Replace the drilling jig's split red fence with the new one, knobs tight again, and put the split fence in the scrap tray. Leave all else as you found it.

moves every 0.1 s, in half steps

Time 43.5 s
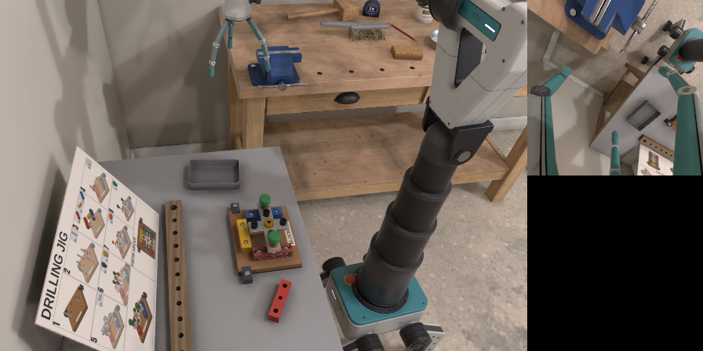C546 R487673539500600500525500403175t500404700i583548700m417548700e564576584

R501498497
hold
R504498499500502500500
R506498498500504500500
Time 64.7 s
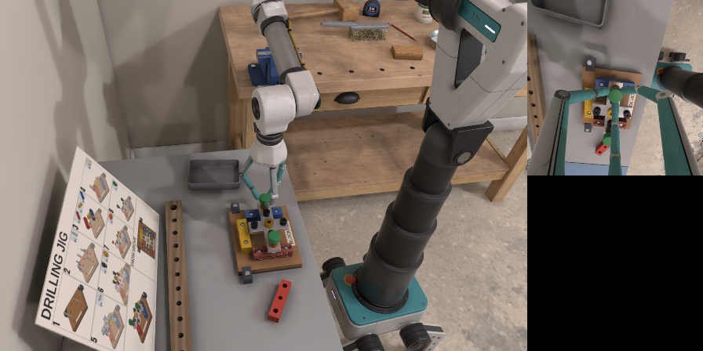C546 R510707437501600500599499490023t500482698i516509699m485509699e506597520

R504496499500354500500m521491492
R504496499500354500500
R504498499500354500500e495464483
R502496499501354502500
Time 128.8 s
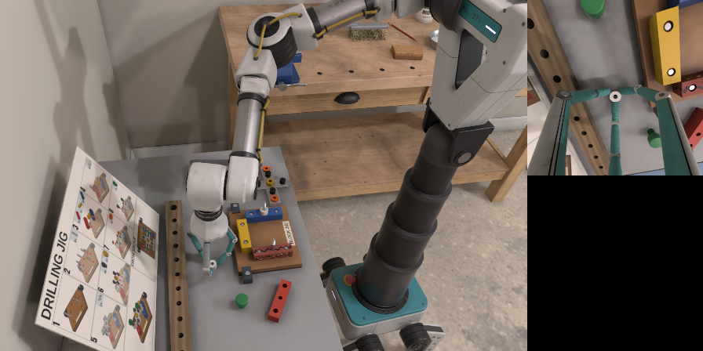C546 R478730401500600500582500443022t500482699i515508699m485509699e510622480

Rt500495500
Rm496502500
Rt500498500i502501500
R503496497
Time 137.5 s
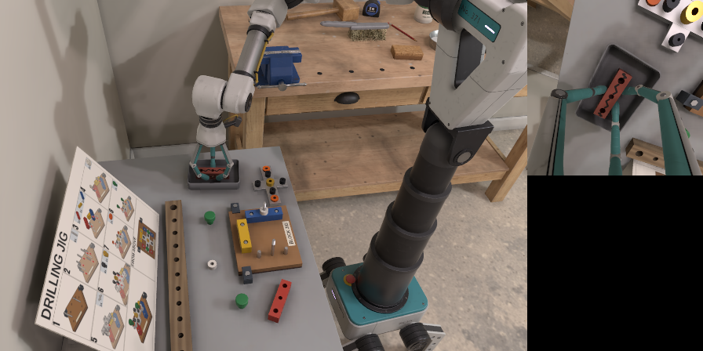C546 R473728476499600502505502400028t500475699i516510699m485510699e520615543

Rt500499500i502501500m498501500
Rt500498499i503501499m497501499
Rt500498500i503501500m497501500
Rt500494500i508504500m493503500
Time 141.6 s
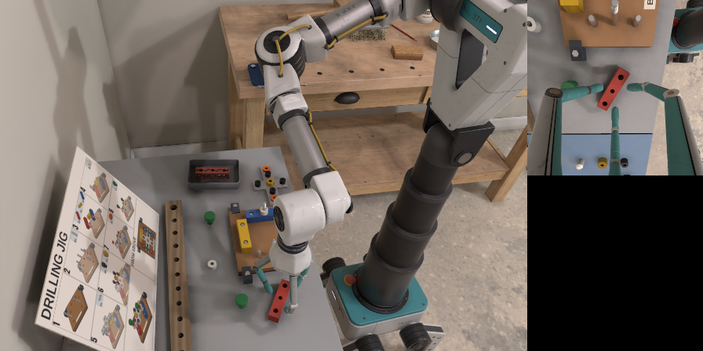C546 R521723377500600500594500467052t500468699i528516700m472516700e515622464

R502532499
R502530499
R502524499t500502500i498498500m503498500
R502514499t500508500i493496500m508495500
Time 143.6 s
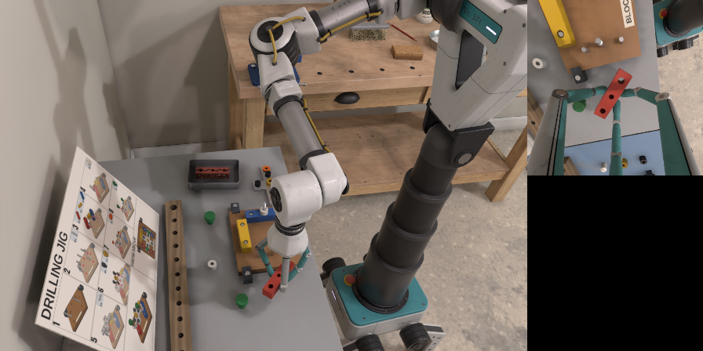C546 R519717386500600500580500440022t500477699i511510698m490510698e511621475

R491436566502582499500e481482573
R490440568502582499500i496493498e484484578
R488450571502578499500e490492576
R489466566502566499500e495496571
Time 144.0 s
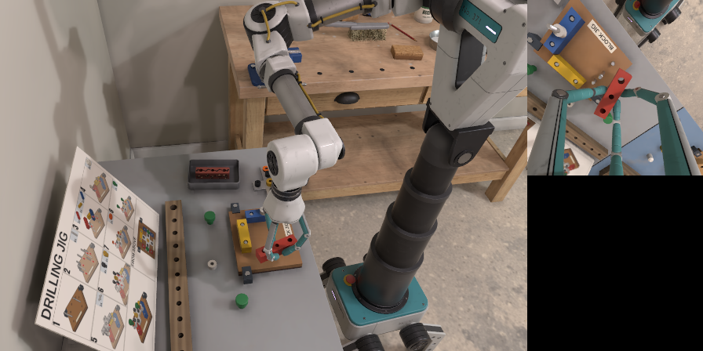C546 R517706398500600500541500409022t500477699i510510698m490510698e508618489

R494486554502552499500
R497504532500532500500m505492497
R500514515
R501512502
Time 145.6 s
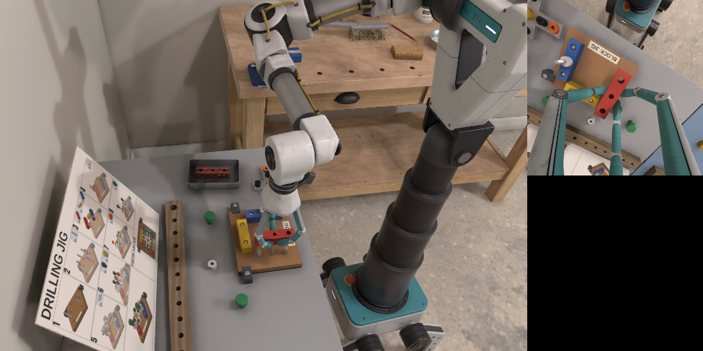C546 R515710406499600505517505402022t500476699i510509698m490509698e509621492

R501512497
R502512499
R502512499m503491498
R504512499
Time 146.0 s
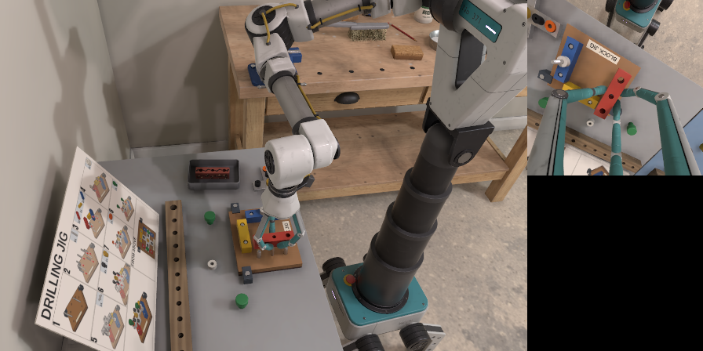C546 R515712406499600505518505402022t500476699i511509698m490509698e509622492

R504512499
R504512499
R502512499
R501512497
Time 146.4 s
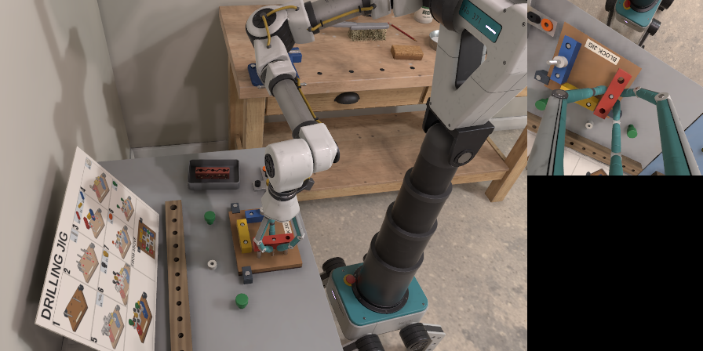C546 R515715406499600505518505402022t500476699i511509698m490509698e510623492

R501512497
R504512499
R504510499
R502510499
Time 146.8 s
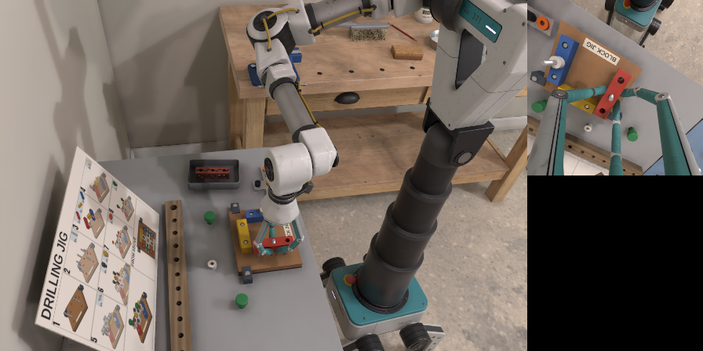C546 R516717406499600505517505402022t500476699i511509698m490509698e510624491

R501512497
R502512499
R502512499t500512497i498492498m503491498
R502512499
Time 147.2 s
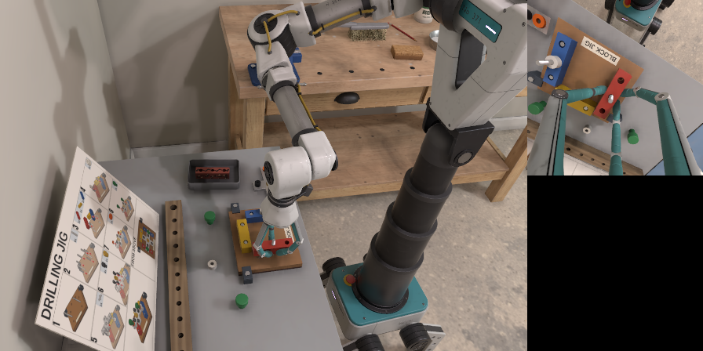C546 R515720406499600505518505402022t500476699i511509698m490509698e511626491

R504512499
R504512499
R502512499
R502514499
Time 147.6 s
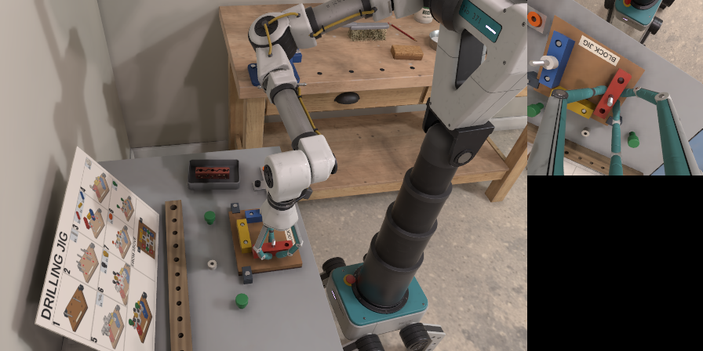C546 R515722406499600505518505402022t500476699i511509697m489509698e511627491

R502514499i495494498m506494497
R502512499
R502512499
hold
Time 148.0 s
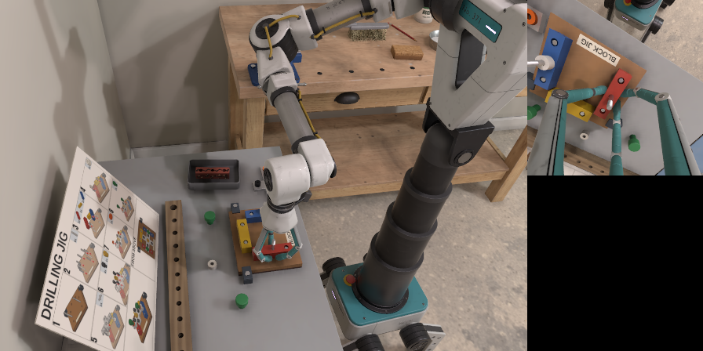C546 R515725406499600505518505402021t500476699i510510697m491510698e512628491

hold
Rt500511497m504492498
hold
hold
R502498499
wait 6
Ri496492498m503491498
Rt500508498i497494498m502494498
R502500499t500502500i499498500m501498500
R502502499t500499500i501500500m499500500
Rt500499500i501501500m499501500
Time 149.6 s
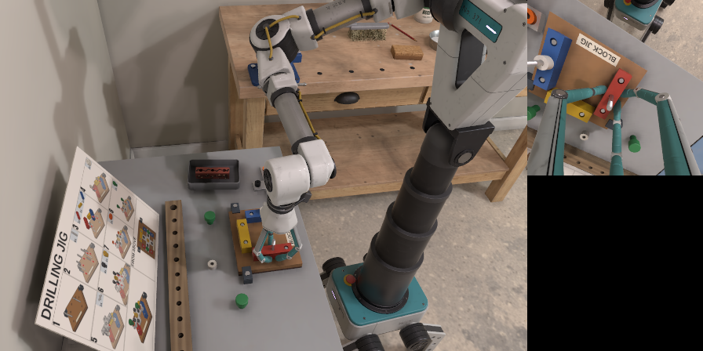C546 R515725406499600505518505402023t500475699i510510698m490511698e512628491

R504500499t500498500i502501500m498501500
R504488499t500498500i503501500m497501500
R503472497t500494500i510504501m490503501
R501450497t500494500i512504501m487504501
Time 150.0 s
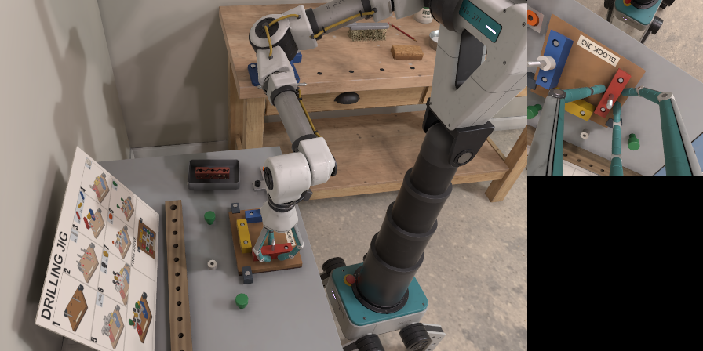C546 R516722406499600505517505402035t500470699i517513698m483513698e512628491

R497434499500498500500t500497500i511503501m489503501
R486420496500490500500t500501500m493502501
R469420495499480498500t500501500i503500501m497500501
R445436492497470499500
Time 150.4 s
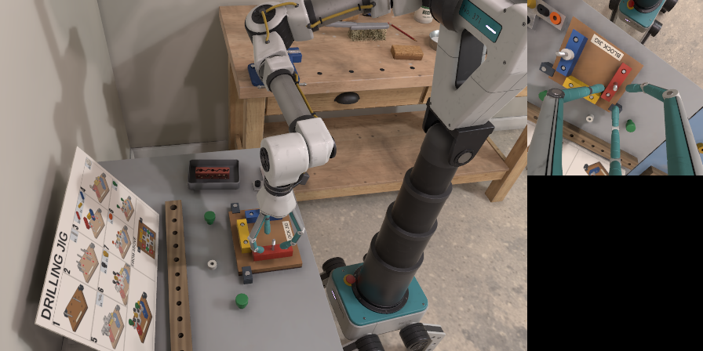C546 R512709405499600504525504403047t500470699i526515699m474515699e509621492

R422466491497462499500t500503500i498498500m502498500
R402504488497458499500t500505500i496497500m504497500
R391532486497456499500t500505500m504497500e497488476
R391554486497454499500t500505500i496498500m504498500
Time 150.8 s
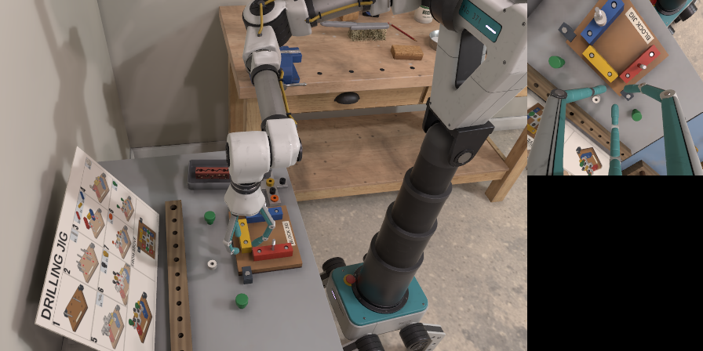C546 R494711403500600502549502413038t500475699i522512699m478512699e507617491

R402562486497454499500t500504499i495498499m505497499
R421562489498456501500t500512496i484491495m516491495
R443556490498460501500t500503499i497498499m504498499
R465542496498470501500t500508498i491494497m510495497
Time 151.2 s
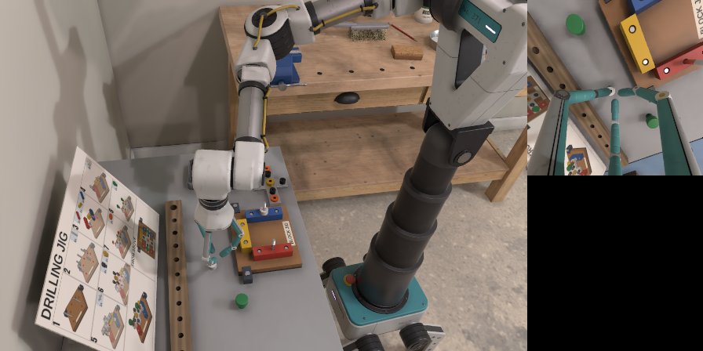C546 R480722401501600501570500429018t500483697i513507697m488507697e509619483

R480528498498480501500t500494503i508505503m491505503
hold
Ri508505503
hold
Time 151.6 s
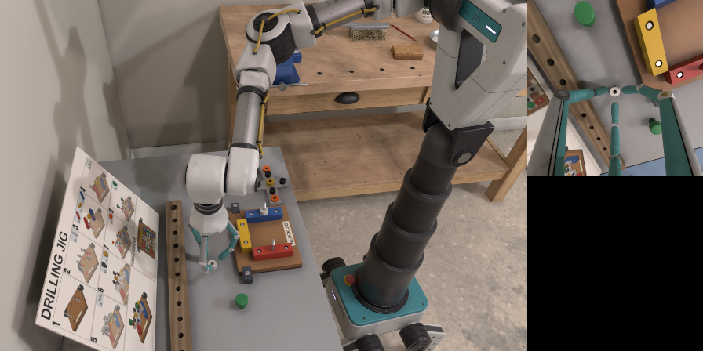C546 R478724401501600500574500433031t500478700i519511699m481511699e510621482

hold
R502512499
R502524499
R502532499
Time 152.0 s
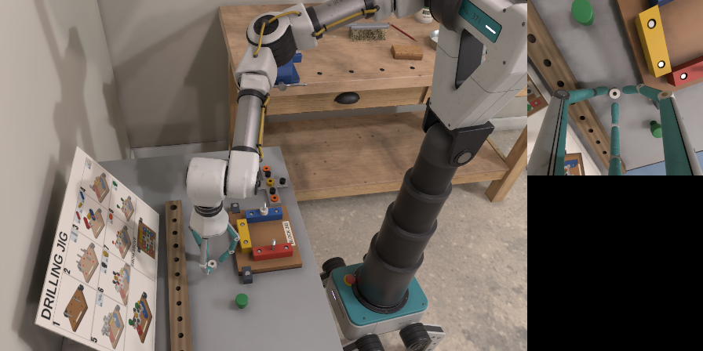C546 R478727401501600500574500433031t500478700i519511699m481511699e510622481

R502528499499500503500t500503500i498498500m502499500
R502518499t500506500i496497500m507496500
Rm509495500
Rt500505500i496498500m504498500
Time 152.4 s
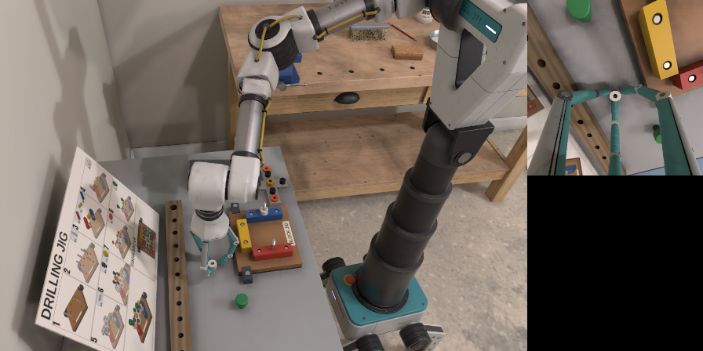C546 R478730401499600500574500433020t500483700i516509699m487507699e511624481

Rt500505500i496498500m503498500
Rt500501500i496498500m500499500
Rt500502499i498499499m503498499
Rt500506497i493496497m508495497
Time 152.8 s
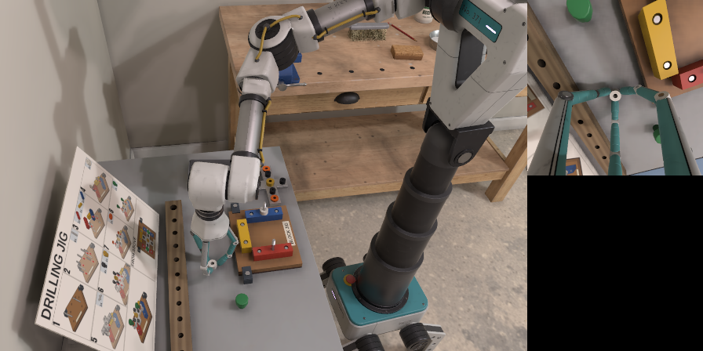C546 R478730401499600500574500433019t500484700i515508699m487507700e511624481

R504500499t500508497i491495497m510495496
R508488500
R517472501
R540446507e482468531
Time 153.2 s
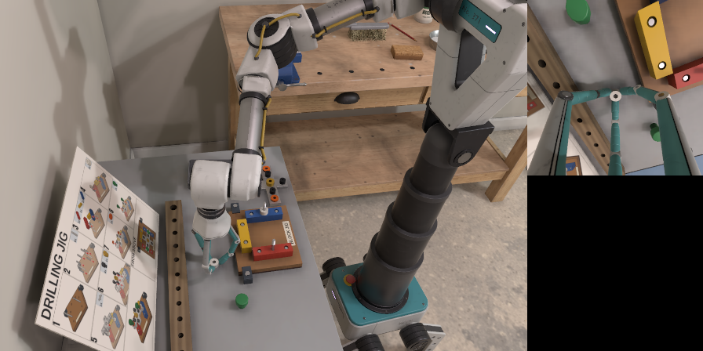C546 R480728401500600500574500433017t500485699i514508699m488507699e511623482

R568428510e480464544
R595416515e480462552
R610414518e485466555
R615416519501498497500
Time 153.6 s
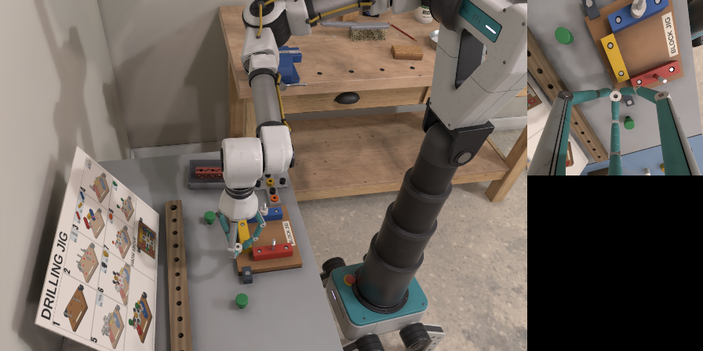C546 R496713404499600499574500433017t500485699i514508699m488507699e507617491

R615428519
R601450517501500497500
R584474514
R555500508
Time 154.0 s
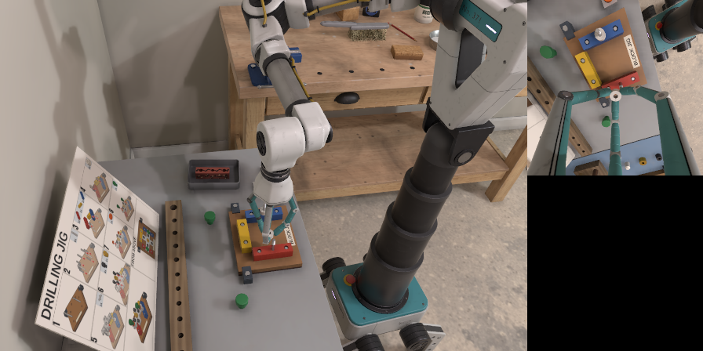C546 R513705407500600500575500433017t500485699i514508699m488507699e506614497

R530514503
R512514498
hold
hold
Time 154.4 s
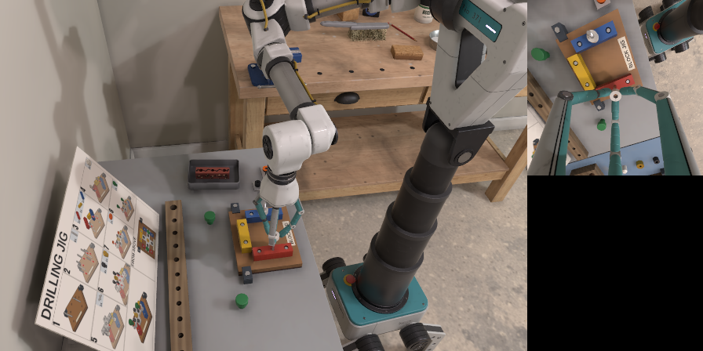C546 R515707408500600500574500433017t500485699i514508699m488507699e507616497

hold
R502500499
R502504499
R501508497
R501510497
R501510497
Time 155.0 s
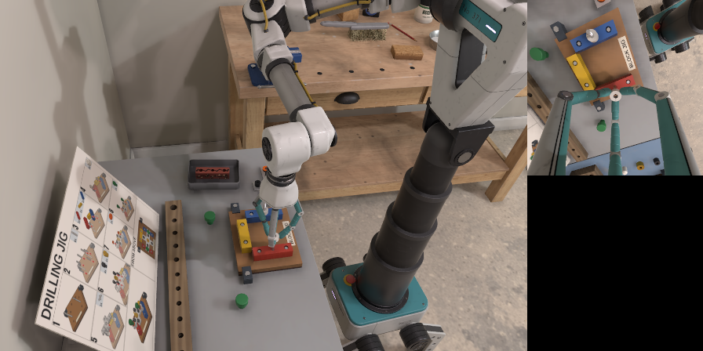C546 R515709407500600500575500433017t500485699i514508699m488507699e507617496

R502512499
R502512499t500506499i491496497m508494497
R502512499
R502512499
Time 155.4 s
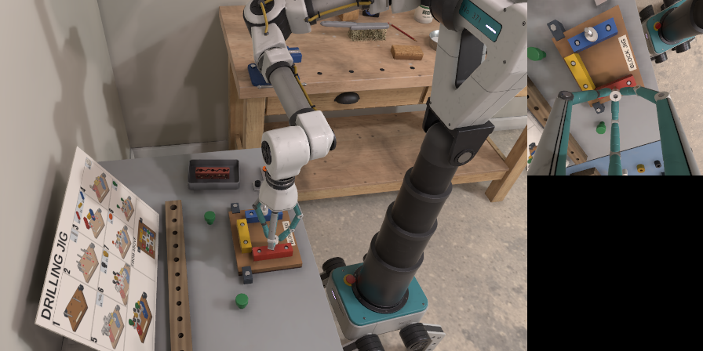C546 R515711407500600500575500433017t500485699i514508699m488507699e508618496

R502512499
R504512499
R503510497
R501510497
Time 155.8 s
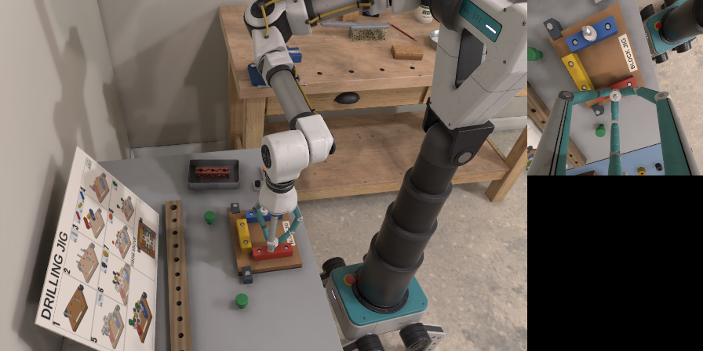C546 R515714407500600500575500433017t500485699i514508699m488507699e508619496

R502512499
R502512499
R504512499
R502512499
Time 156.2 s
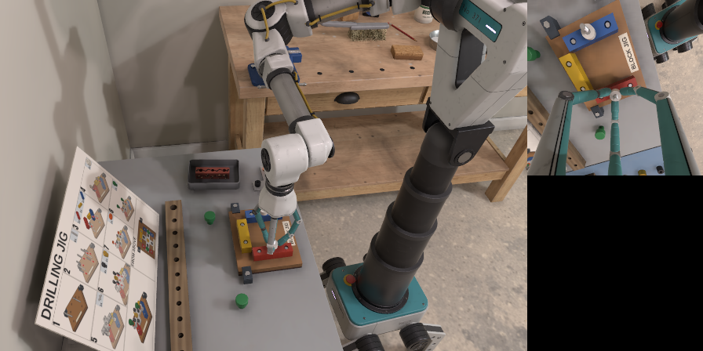C546 R515716407500600500574500433017t500485699i514508699m488507699e509621496

R502512499
R502512499
R502512499
R502510499
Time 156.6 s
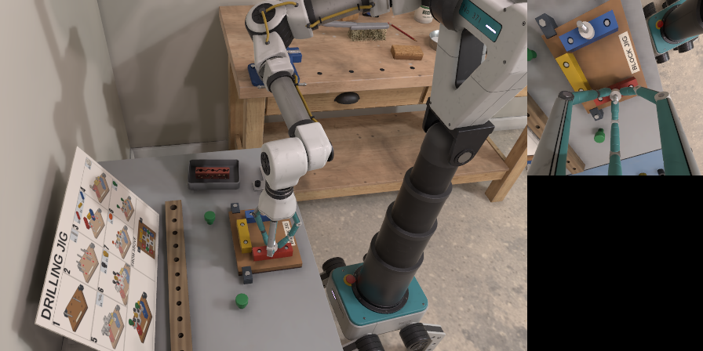C546 R515719408500600500574500433017t500485699i514508699m488507699e509622496

R501506497i492495497m509496497
hold
hold
R502498499
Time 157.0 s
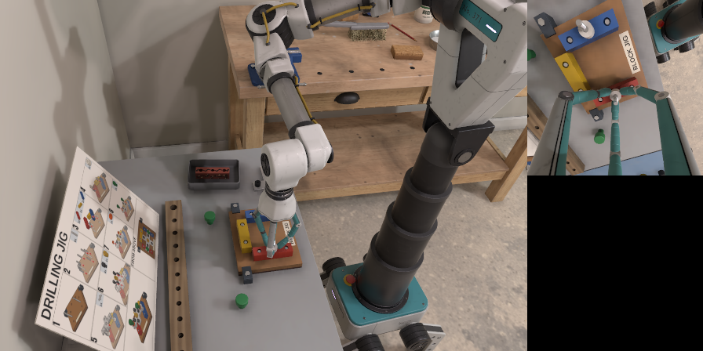C546 R515719407500600500574500433017t500485699i514508699m488507699e509622495

hold
hold
hold
Rt500505498i492496497m507495497
Rt500502499i497498499m503498499
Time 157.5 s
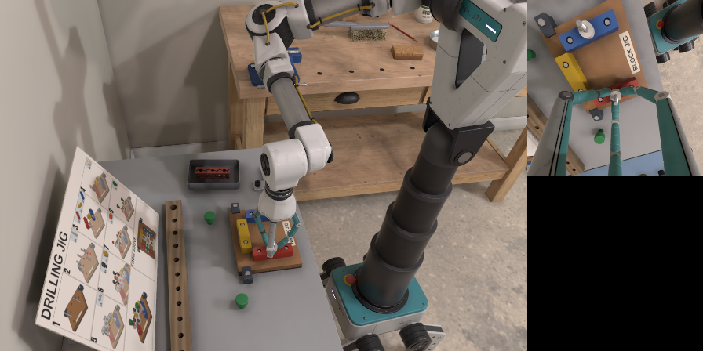C546 R515719408500600500575500433017t500485699i514508699m488507699e509622496

Rt500499500i501500500m500501500
Rt500499500i501501500m499501500
Rt500498500i501501500m498501500
Rt500498500i502501500m498501500
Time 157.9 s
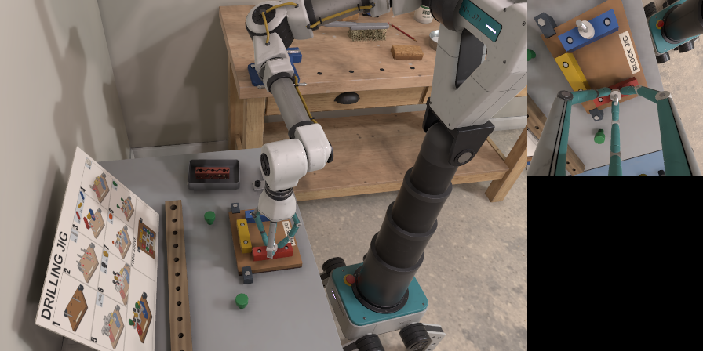C546 R515719408500600500574500433021t500484699i516509699m487508699e509622496

Rt500495500i504502500m496502500
Rt500494500i505503500m494503500
Ri504503500
Ri503502500
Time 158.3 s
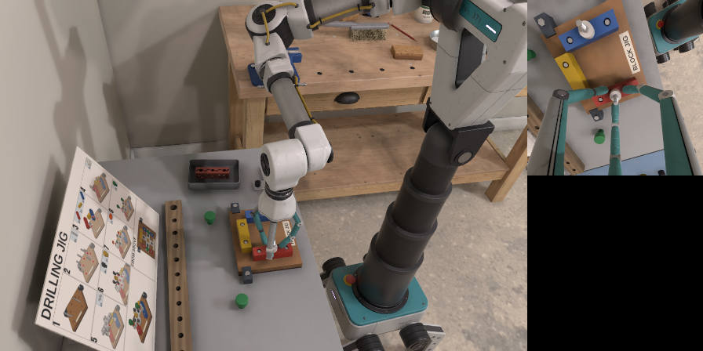C546 R515719408500600500574500433033t500477699i520512699m481511699e509622496

hold
R503490497
R504480499t500498500i502501500m498501500
R503456503500496500500t500492500i507504500m493504500
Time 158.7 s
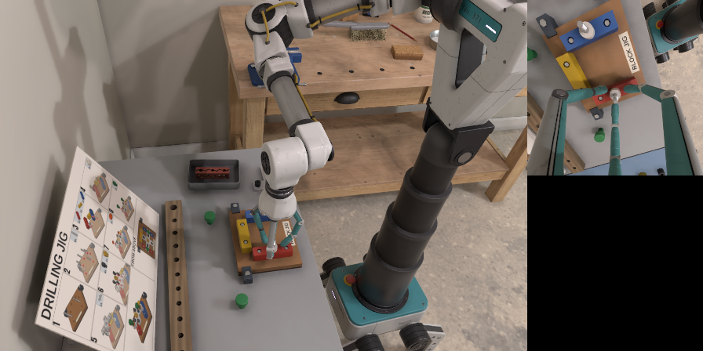C546 R515717408500600500575500433037t500475699i523513699m479512699e509622496

R502434512500492500500t500487500i511506500m488507500
R502426535500484500500t500484500i514508500m485508500
R505436563500474500500t500483500i515509500m485509500
R504460595500464500500t500483500i516509500m485509500
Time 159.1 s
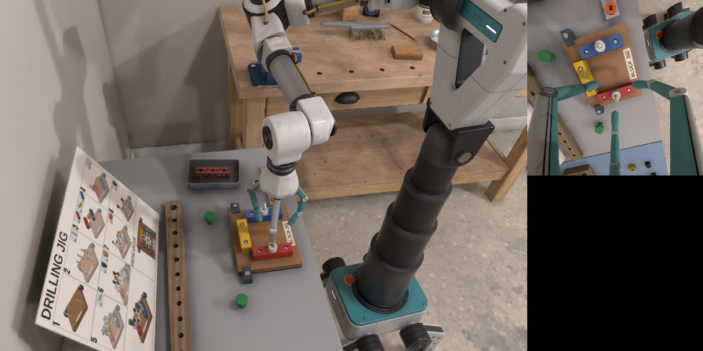C546 R515706415500600500582500443078t500455700i540523699m461522699e507615503

R502486616502456499500t500483500i516509500m485509500
R502510629502454499500t500487500m488507500
R503524631502452499500i505503500e528480617
R504536629500452500500e536482617
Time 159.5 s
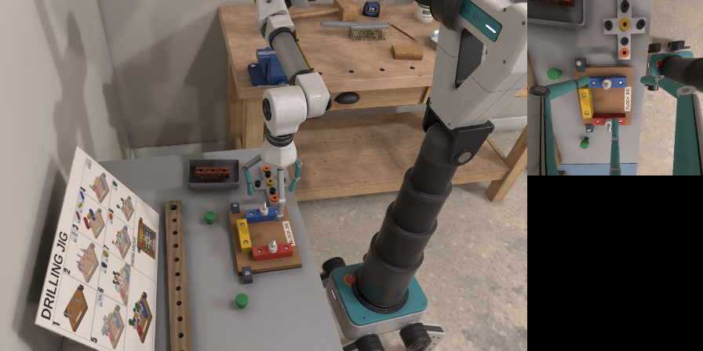C546 R515708438500600500595500468108t500439700i553530699m448530700e510611524

R503542625500452500500m499500500
R504548620500452500500
R504550616502452499500
R503546599502456499500
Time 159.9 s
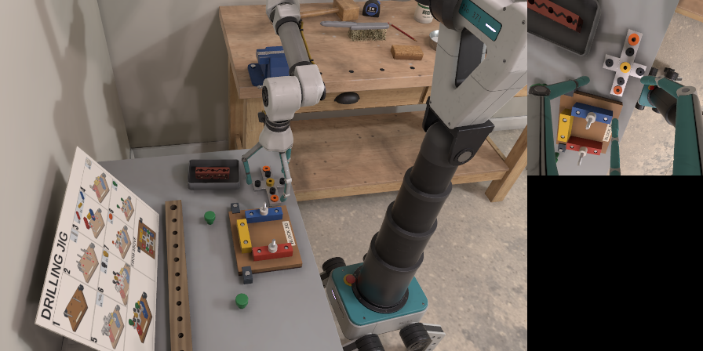C546 R515716460500600500600500498109t500439700i553530699m447530700e518609542

R504540582502458499500
R503530558501466502500
R503520537501476502500
R503510518
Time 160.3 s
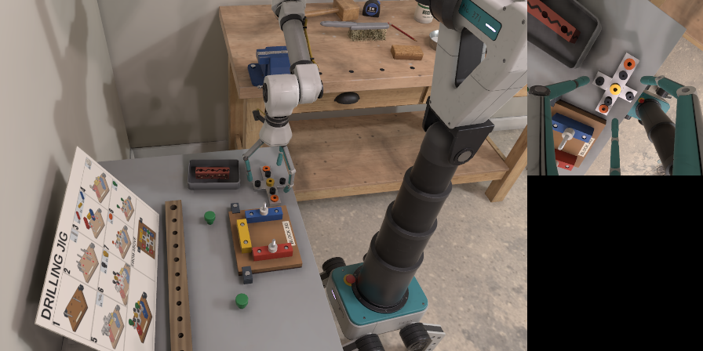C546 R515722470500600500599500517109t500439700i553530699m447530700e523608551

R502502508
hold
hold
hold
R499508498500498500500
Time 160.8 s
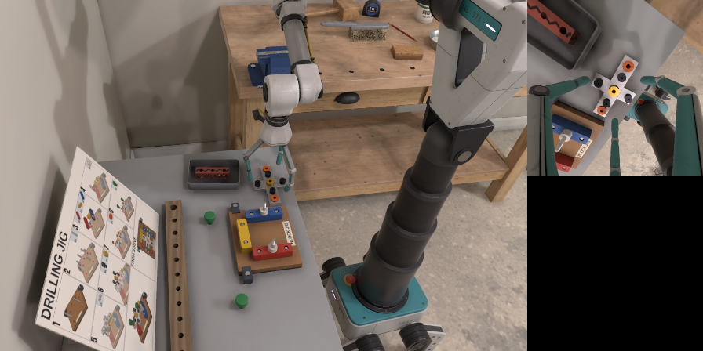C546 R515722471500600500598500518109t500439700i553530699m447530700e524608552

R499520498
R499532498
R501536497500498500500
R501532497
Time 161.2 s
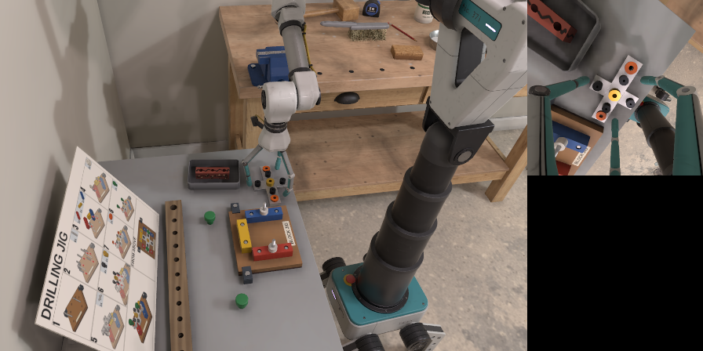C546 R515728471500600500598500519109t500439700i553530699m447530700e523610550

R502524499
R502514499
hold
hold
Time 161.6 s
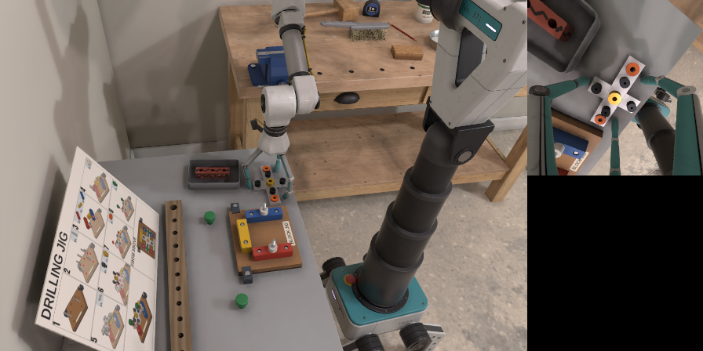C546 R515730471500600500598500520109t500439700i553531699m447530699e523612549

Rt500503500i497498500m503498500
Rt500508500i493495500m508496500
Rt500512500i489494500m511494500
Rt500512500i489494500m511494500
Rt500499500i489494500m511493500
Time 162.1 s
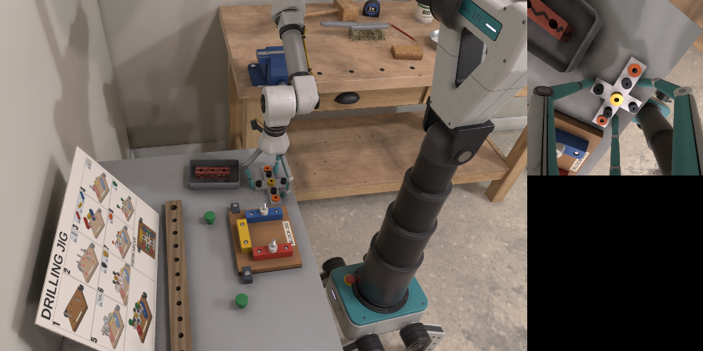C546 R515730471500600500598500520089t500449699i544526699m456526699e523612549

Ri489494500m510494500
R504502499t500496500i490494500m499500500
Ri490494500
Rt500509499i492495499m509495499
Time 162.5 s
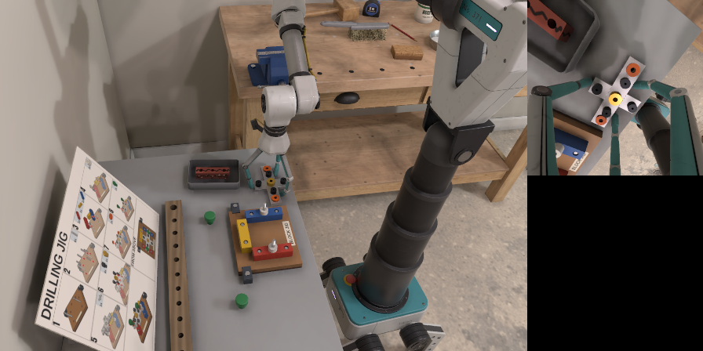C546 R515730471500600500598500520084t500445699i536522699m459524699e523612549

Rt500524498i476485495m528484495
Rt500537494i461476487m544474487
Rt500540492i461473485m538474487
R504498499t500548489i470470486m527471488
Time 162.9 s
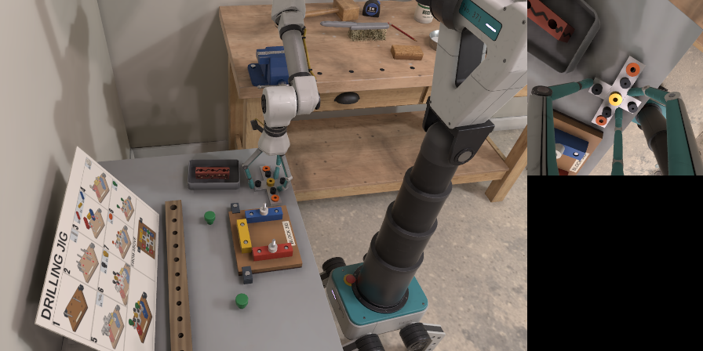C546 R515731471500600500598500519060t500448699i520520696m479521697e523612549

R504492499t500544491i475469488m524470489
R503484497t500544491i476467488m523468489
R503484497i477467488m522468489
hold
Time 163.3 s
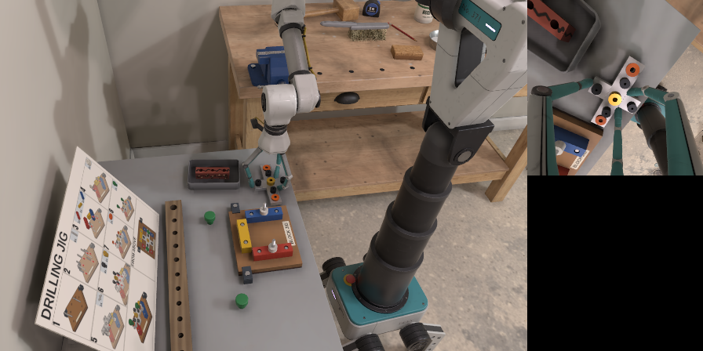C546 R515729471500600500598500520060t500448699i519520697m478520697e523612550

Ri479466488m521468489
R502492499i481466488m520468489
Rm519467490
Ri482466489m518468490
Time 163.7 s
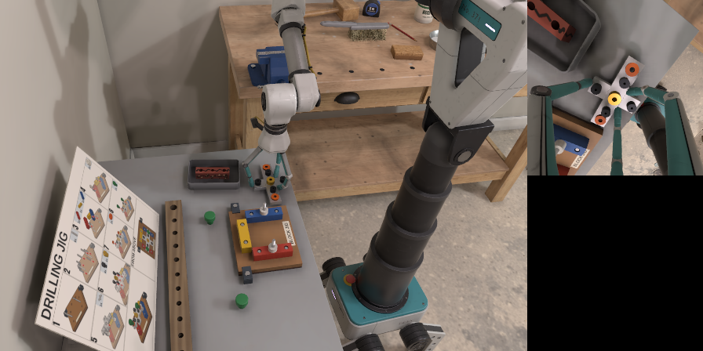C546 R515729471500600500598500519060t500447699i520519697m478519698e524611550

Ri483465489m517467490
Ri484465489m516467490
R501486497i485465489m515467490
R503474497i486465490m514468491e497480505
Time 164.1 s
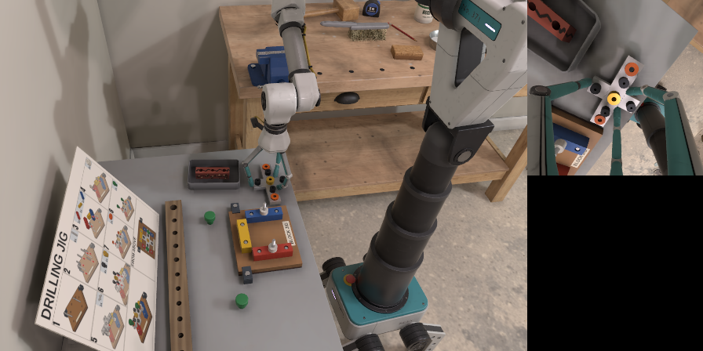C546 R515728471500600500598500519060t500446698i520517697m478518698e524611550

R503460495i487465490m513467491e498476507
R501450491
R500436481m512467491
R501422464
